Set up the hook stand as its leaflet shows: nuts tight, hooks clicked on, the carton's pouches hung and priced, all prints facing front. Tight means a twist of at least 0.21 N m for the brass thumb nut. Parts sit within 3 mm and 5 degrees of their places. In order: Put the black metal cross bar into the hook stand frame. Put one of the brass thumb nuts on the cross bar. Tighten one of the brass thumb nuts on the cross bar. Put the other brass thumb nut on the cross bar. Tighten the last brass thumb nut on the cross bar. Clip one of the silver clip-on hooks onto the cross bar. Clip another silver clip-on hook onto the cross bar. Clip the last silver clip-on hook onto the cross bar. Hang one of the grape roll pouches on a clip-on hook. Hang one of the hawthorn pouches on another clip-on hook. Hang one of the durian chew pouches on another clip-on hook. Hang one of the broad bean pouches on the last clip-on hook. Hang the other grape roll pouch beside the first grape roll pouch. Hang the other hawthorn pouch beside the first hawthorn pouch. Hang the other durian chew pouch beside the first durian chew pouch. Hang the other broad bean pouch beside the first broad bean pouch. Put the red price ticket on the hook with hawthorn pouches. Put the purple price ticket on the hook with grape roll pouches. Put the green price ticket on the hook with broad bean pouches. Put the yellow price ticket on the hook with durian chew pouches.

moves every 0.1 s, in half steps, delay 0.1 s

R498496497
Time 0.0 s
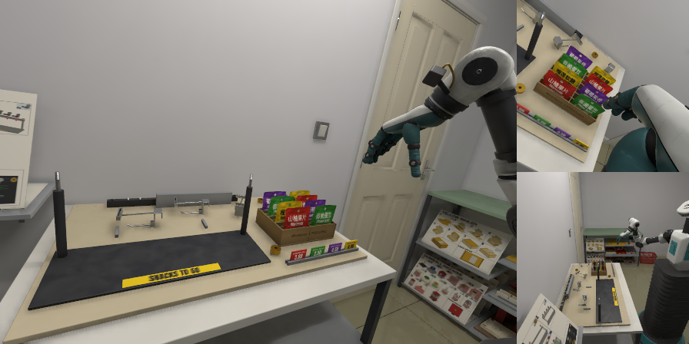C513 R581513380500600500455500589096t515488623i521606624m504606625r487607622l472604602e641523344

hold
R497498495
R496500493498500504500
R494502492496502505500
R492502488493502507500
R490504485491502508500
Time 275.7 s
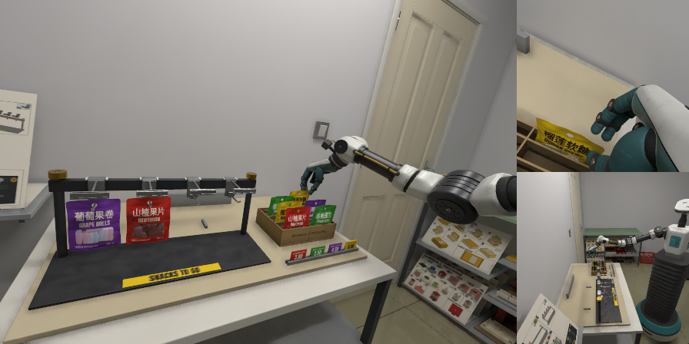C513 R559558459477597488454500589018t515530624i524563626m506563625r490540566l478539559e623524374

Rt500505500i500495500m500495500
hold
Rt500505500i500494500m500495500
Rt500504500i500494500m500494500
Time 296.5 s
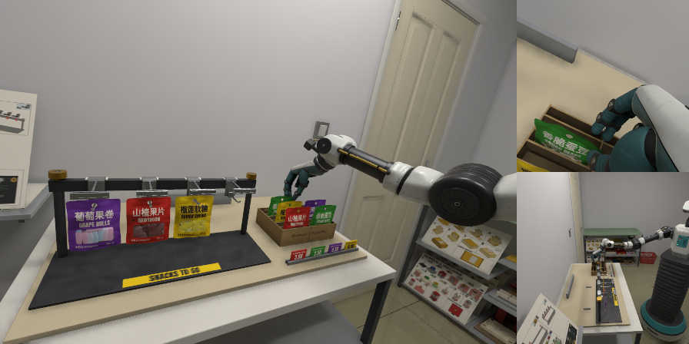C513 R540557437477597488454500589018t515531624i524563626m506564626r491540566l479539559e604517351

R502494496t500505500i500495500m500495500
hold
Rt500505500i500494500m500494500
Rt500504500i500494500m500494500
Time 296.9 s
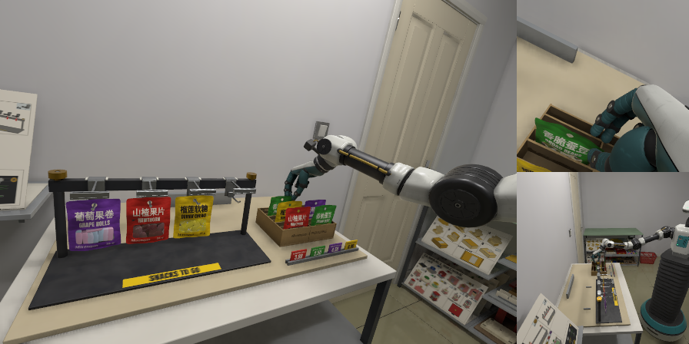C513 R540558437477597488454500589011t515534624i524560626m506560626r491540566l479539559e604517351

Rt500504500i500494500m500494500
Rt500504500i500494500m500494500
Rt500504500
Rt500503499i499497499m500498499
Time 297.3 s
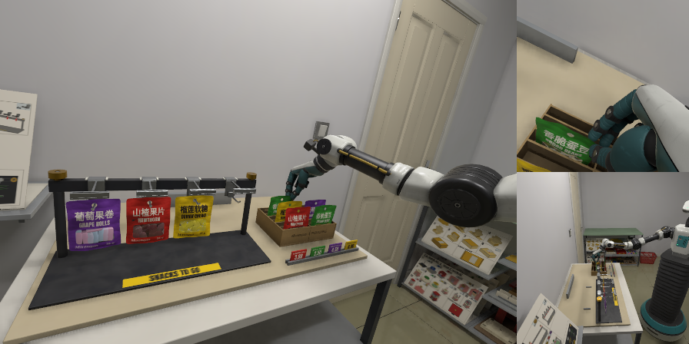C513 R540558437477597488454500589000t515538625i524553626m506553626r491540566l479539559e604517351

Rt501510496i498495497m500496497r499500498l500500498
Rt502517493i498492496m500493495r500500497
Rt502517493r500500497l501500497
Ri498491497m499492496r500500497
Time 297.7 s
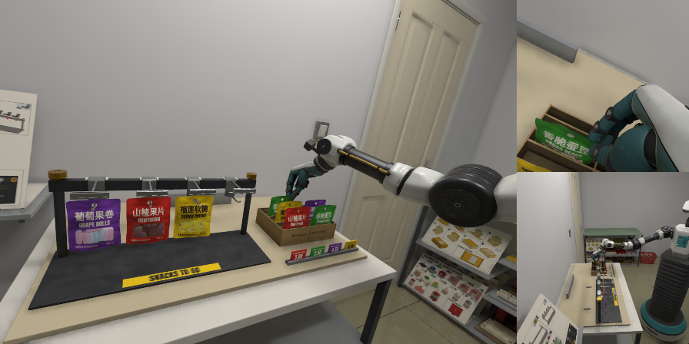C513 R540558437477597488454500589000t515540624i523552625m507552625r490540564l478539558e604517351

Rr500500497l501501498
Rr500500497l500500498
R503496493r500500497l500500498
hold
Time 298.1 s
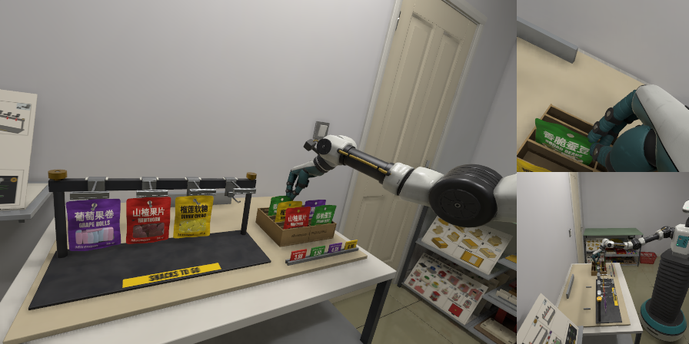C513 R540558437477597488454500589000t515540624i524552626m506552625r490540561l479540556e604517351

Rr500501498l500501498
R504494495
hold
Rm499493496r499501498l500501498
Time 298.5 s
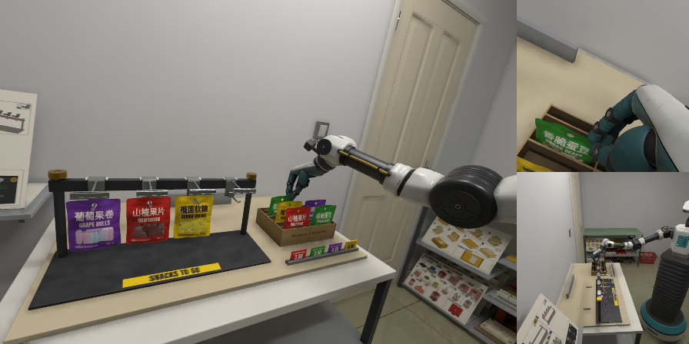C513 R540558437477597488454500589000t515540624i524551626m506552625r491541558l479541553e605518351

R502484496
R502464496
R504436495r500502499
R503410493
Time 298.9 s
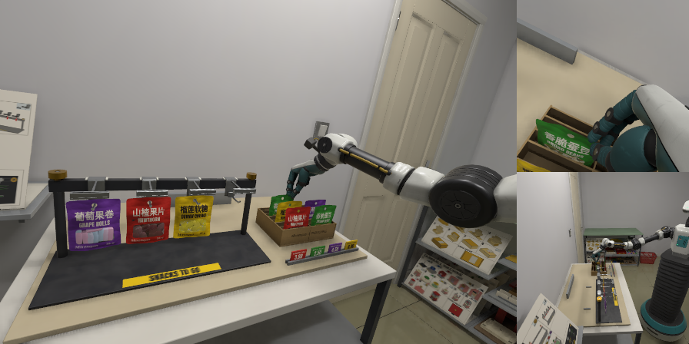C513 R540555437477597488454500589000t515540624i524551626m506552625r490541556l478541551e605517352

R504392488502498499500
R504384478503498501500
R501388458506498501500
R498398436507498503500
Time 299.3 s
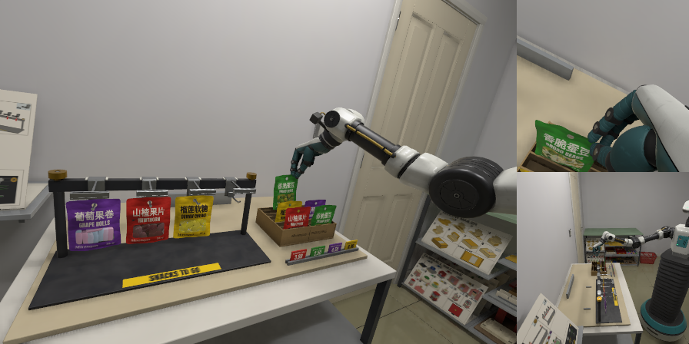C513 R541536435477597489454499589000t515540624i524551626m506552625r490543556l478542551e605513353

R493418413507496503500
R486440396507496503500
R481462385506496501500
R476480379504496502500
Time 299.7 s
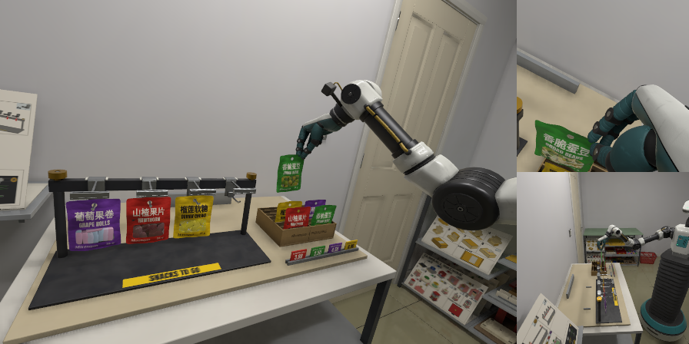C513 R539519420475597495453492588000t515540624i524551626m506552625r490543556l478542551e607520352

R475498380504496502500
R471514382506498501500
R468530384506498501500
R464542389504496502500
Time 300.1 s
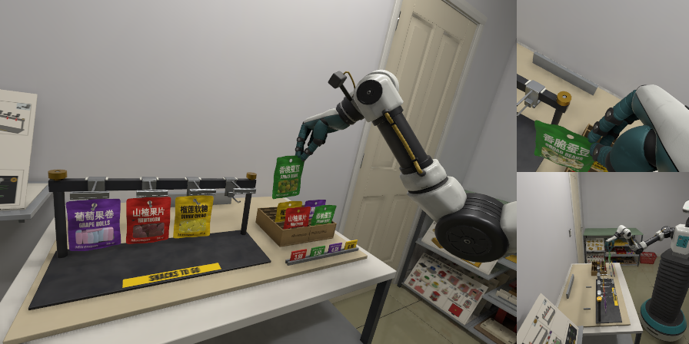C513 R534518397473596499451488586000t515540624i524551626m506552625r490543556l478542551e605531343

R460558401507496503500
R457572421507496503500
R452584450507496503500
R451586487507498503500
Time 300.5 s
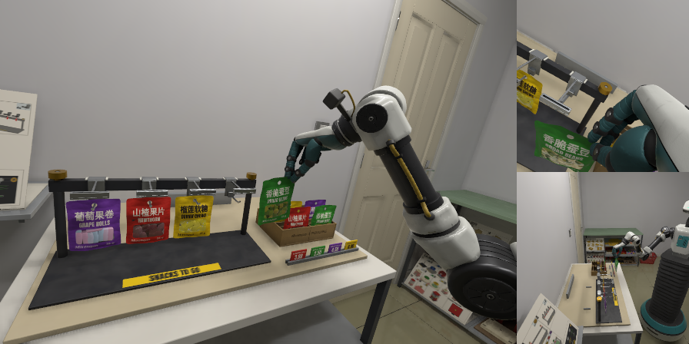C513 R526529378472596503450483585000t515540624i524551626m506552625r490543556l478542551e600544326

R455568526507498503500
R460538551504496502500
R468510560504492502500i497491496m500494497
R473498554502488503500
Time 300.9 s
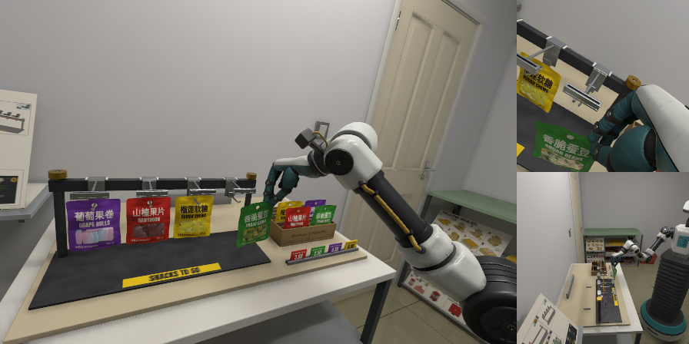C513 R516544381470595505448479583000t515540624i524552626m506552625r490543556l478542551e600547321

R479498541501484504500
R482498527501480504500
R484504513499480503500
R483506504498488504500
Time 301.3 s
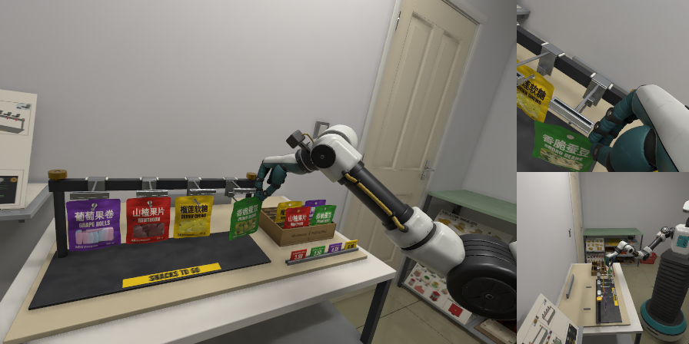C513 R511545390468595503440478577000t515540624i523552626m507552625r490543556l478542551e599542328

R484504498498494504500
hold
hold
R502496496
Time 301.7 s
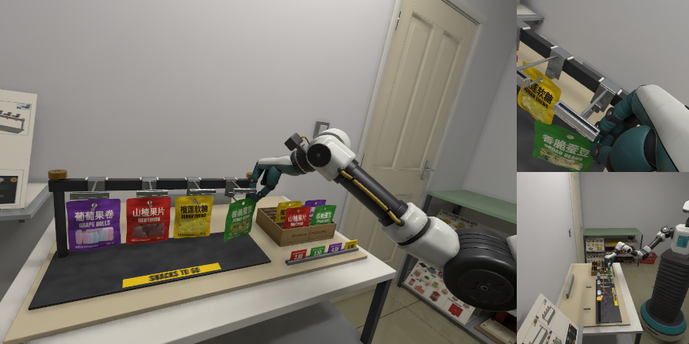C513 R508546391467594499435478573000t515540624i523552626m507552625r490543556l478542551e598541329

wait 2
R501496497
R499496498
R497496499
hold
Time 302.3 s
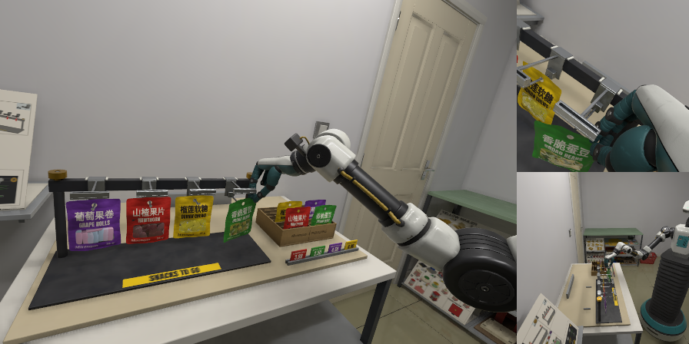C513 R508546391467594500436478573000t515540624i523552626m507552625r490543556l478542551e598541329

hold
hold
R498496501498502501500
R496496505498504501500
R496496508497506499500
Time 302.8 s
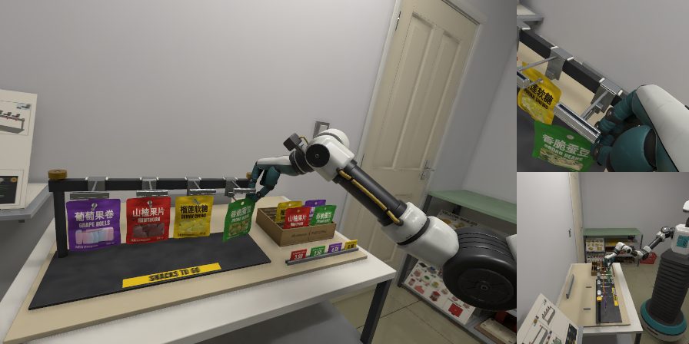C513 R508546391466594499436478573000t515540624i523552626m507552625r490543556l478542551e598540329

R496496505497506499500
R498496504497506499500
R498498504499506498500
R497500507501508497500
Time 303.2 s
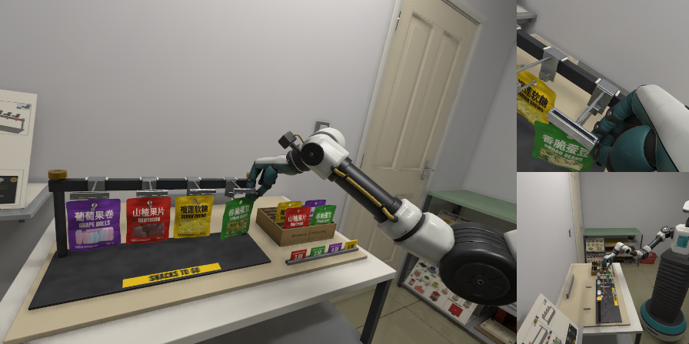C513 R506547393467594499439480576000t515540624i523552626m507552625r490543556l478542551e596538329

R494504509503510498500
R495504511507512503500
R497504509509514506500
R499502506511518509500
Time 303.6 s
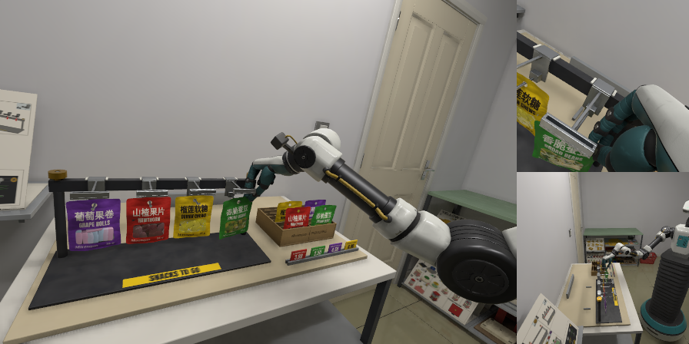C513 R505548395467594502444479580000t515540624i523552626m507552625r490543556l478542551e594537328

R498500504512520511500
R496498505514516514500
R496498508518512512500
R496502508521508513500
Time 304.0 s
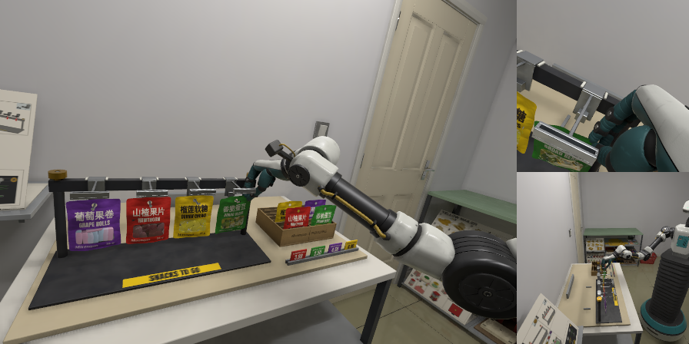C513 R504548398461591515456468584000t515540624i523552626m507552625r490543556l478542551e594541325

R496500508521506513500
R497502507517502511500
R498500504512500507500
R499500503507500503500
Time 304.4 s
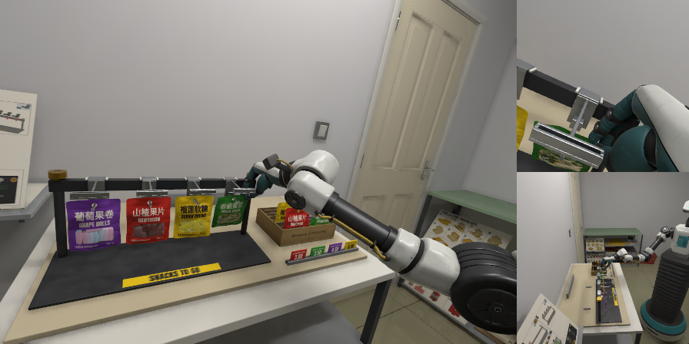C513 R503549400455585528463454581000t515540624i523552626m507552625r490543556l478542551e596544323

hold
hold
hold
hold
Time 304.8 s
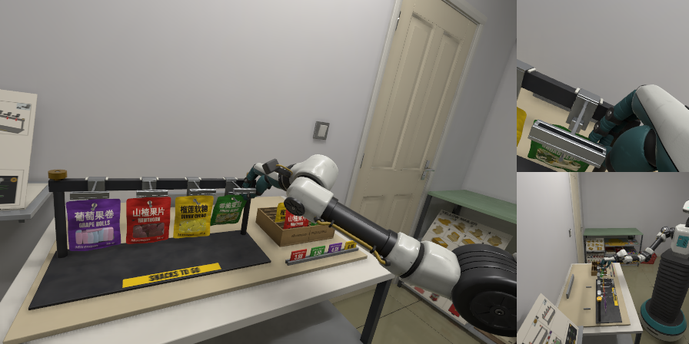C513 R503550401454584530463451579000t515540624i523552626m507552625r490543556l478542551e597544322

hold
R503496498
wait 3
Rt501508497i500496498m499496498
Rt500499500i500499500m500499500
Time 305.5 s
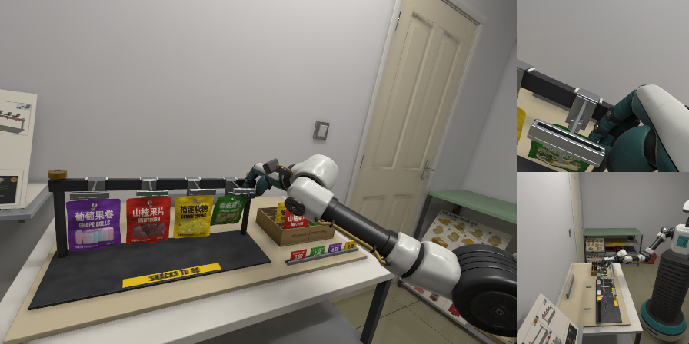C513 R503550401454584530463451579000t515540624i523552626m507552625r490543556l478542551e597545322

Rt500498500i500502500m500502500
Rt500497500i499503500m500503500
hold
Rm500502500
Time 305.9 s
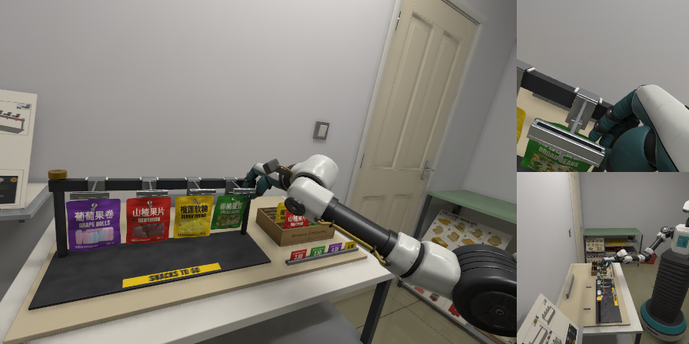C513 R503550401454584530463451579002t515537624i523554626m506554625r490543556l478542551e597545322

hold
hold
Rt500501500i500502500m500502500r500498504l500499503
Ri501502500r500499503
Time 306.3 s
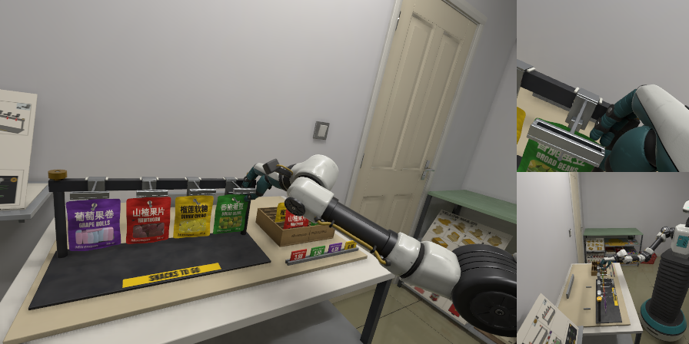C513 R503550401454584530463451579004t515536624i522555626m506556625r490543556l478542551e597545322

Rt500500501m500501500r500498506l501498504
Rl501498503
R502496496r500499504l501499503
hold
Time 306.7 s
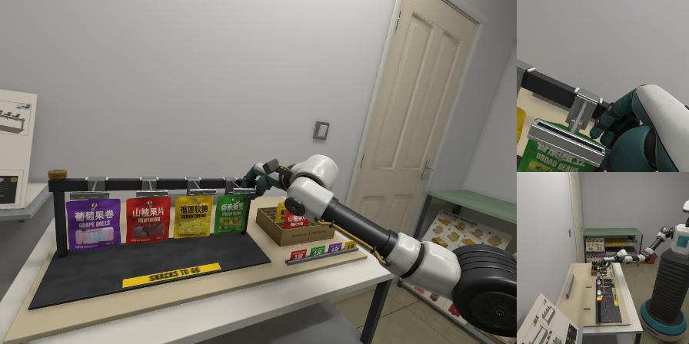C513 R503550401454584530463451579006t515536625i523557626m506557625r490541561l479539555e597545322

hold
Rr500500502l500500502
R501488497r500500502
R501476497r500500502
R506456498l500500501
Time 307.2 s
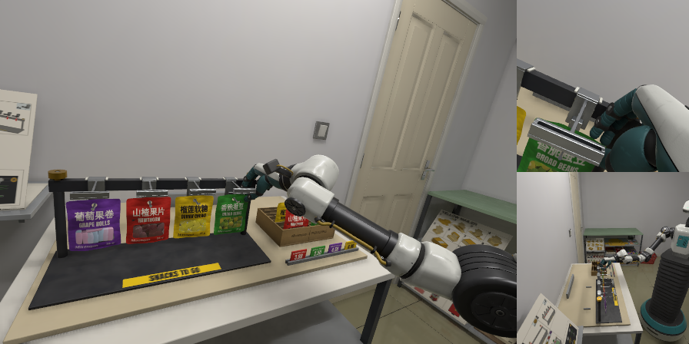C513 R503549401454584530463451579006t515536625i523557626m506557625r490540565l479539558e597545322

R513440498
R531434503496500498500t500494500i500506500m500506500
R558440512488500493500
R582456525481498489500
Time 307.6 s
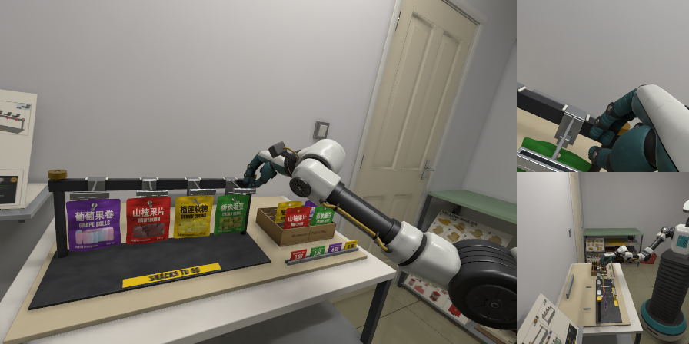C513 R505540401454584529463452580009t515535625i523559626m506559625r490540566l478539559e597543325

R594476536479498487500
R596492546479498487500
R597502551481498489500
R592506554482498491500
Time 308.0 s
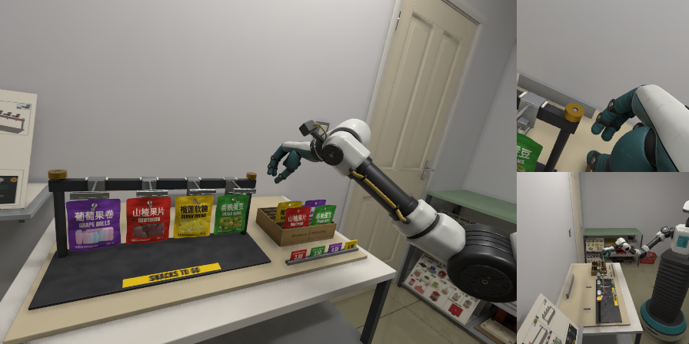C513 R523535408461590517459466585018t515531625i523563626m506563625r490540566l478539559e608541337

R592512554484498491500
R591516557484498491500
R589520558484500491500
R585522559484500491500
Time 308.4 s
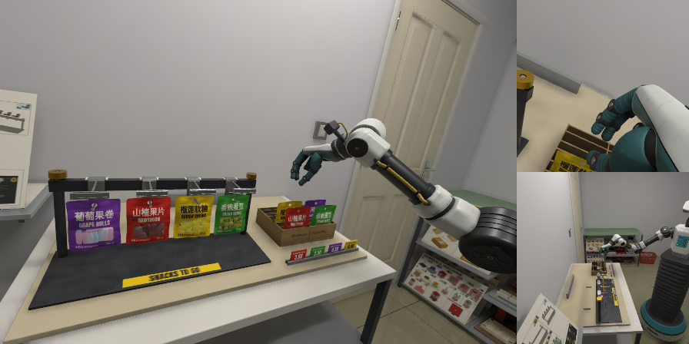C513 R542538419467594506456479587018t515530625i523563626m506563625r490540566l478539559e626535350

R584526557486498493500
R582530558486498493500
R577532554487500492500
R563530544487500492500
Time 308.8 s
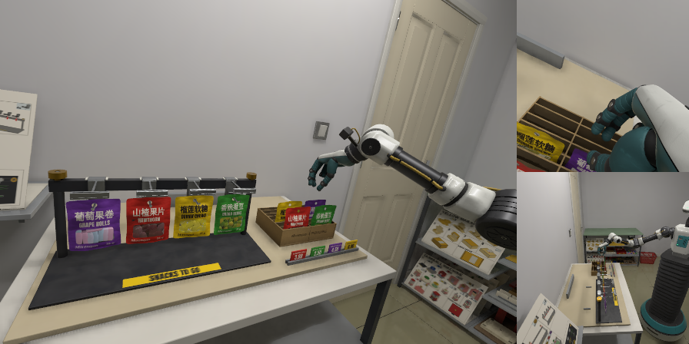C513 R557543430471596496455490588018t515530625i523563626m506563625r490540566l478539559e639527358

R544522530491500494500
R526512517495500496500
R511502505499500498500
hold
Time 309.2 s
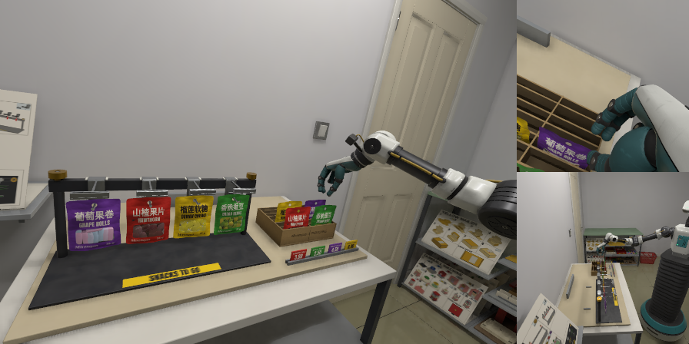C513 R569550439476596488454500589018t515530625i523563626m506563625r490540566l478539559e640523360

hold
R501512494
R499528496502500499500
R501536497
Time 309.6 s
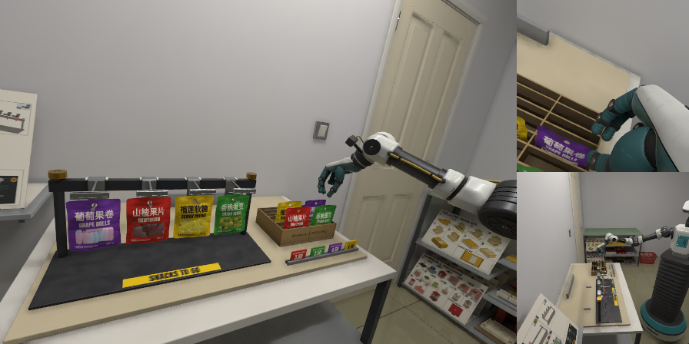C513 R569552439477596488454500589018t515530625i523563626m506563625r490540566l478539559e640523360

R501528497
R502518496
hold
hold
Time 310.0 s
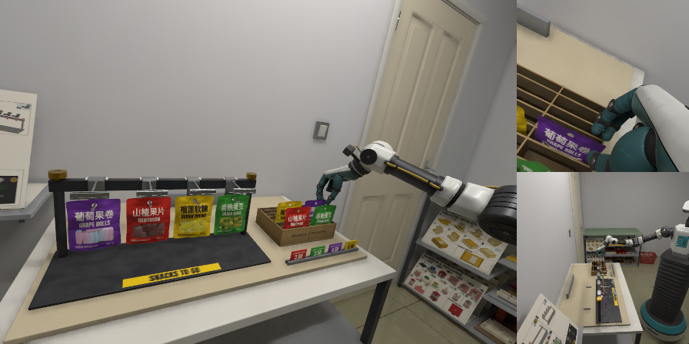C513 R569558439477597488454500589018t515530625i523563626m506563625r490540566l478539559e640526359

Rt500507500i500494500m500495500
hold
Rt500507500i500493500m500495500
Rt500506500i500493500m500495500
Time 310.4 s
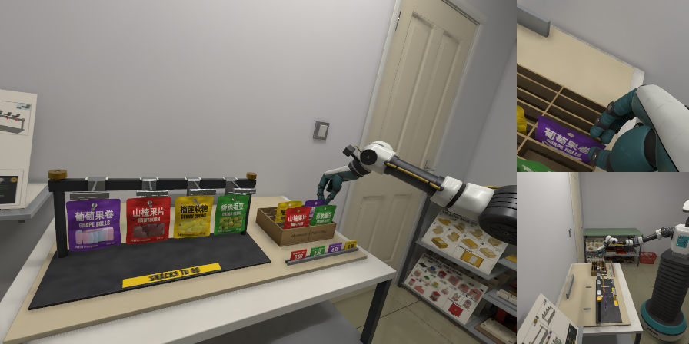C513 R569558439477597488454500589007t515536625i524558626m506559625r490540566l478539559e640526358

Rt500506500i500493500m500495500
Ri500495499m500495500
Rt500503499m500499500
Rt501510496i499494497m500498498r500500499
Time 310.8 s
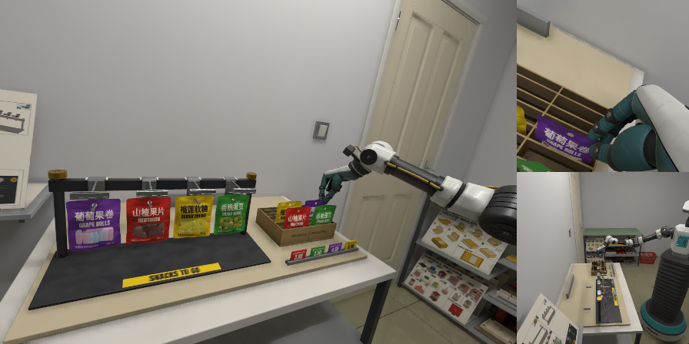C513 R569558439477597489454500589000t515539626i524553626m507554626r490540566l478539559e640526359

Rt502516494i498492497m499495497r500500497l501500497
Rt502520492i497490496m499492496
Rr500500497
Rt503518493r500500497l501501497
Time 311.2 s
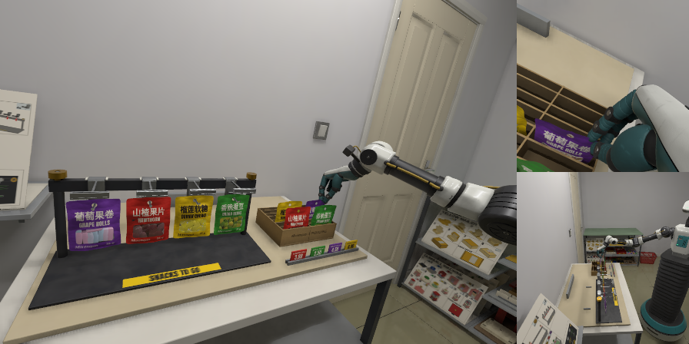C513 R569558439477597489454500589000t514541625i524552626m506554625r490540563l479539557e640526358

R502484496
R502464496r500500497l500501498
R501436497r500501497l500500498
R499412496
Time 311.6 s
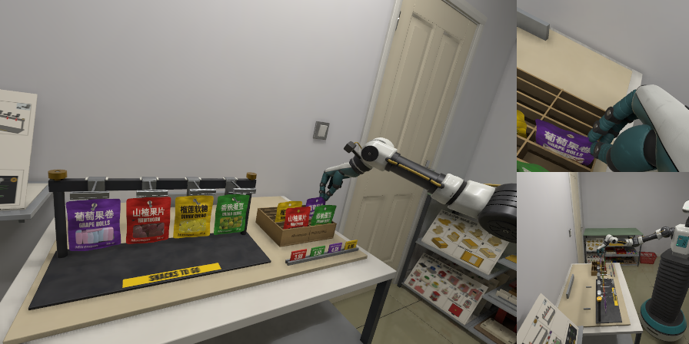C513 R569554439477597489454500589000t515541625i524552626m506554625r490540560l479540554e640525359

R497392492r500501498l500501498
R498382489
R494380487
R494380487r499501499l500501499
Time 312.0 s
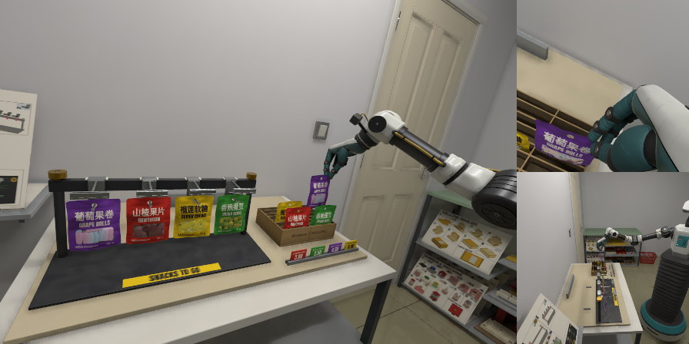C513 R569532438477597489454499589000t515541625i524552626m506554625r490541557l479541552e637518362

R490380485503500501500
R490380485
R488378482
R486380478500502500500
